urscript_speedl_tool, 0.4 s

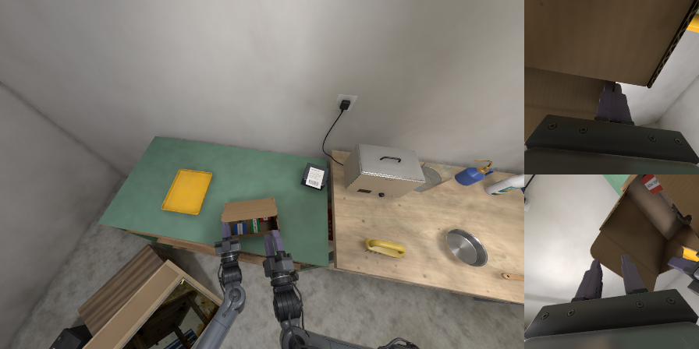R 35 660 138, -18 12 98, -62 76 -20, 33. L -157 745 212, -19 -16 97, -98 4 -19, 2. Base. Camera 875, 0 86 52, 100 0 0

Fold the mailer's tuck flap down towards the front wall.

speedl(in_tool([-0.108, -0.036, 0.032, -0.26, 0.13, -0.67]), a=5) # right
rq_move(143) # right
speedl(in_tool([0.000, 0.000, 0.000, 0.00, 0.00, 0.00]), a=5) # left
rq_move(255) # left
set_base([0.000, 0.000, 0.000])
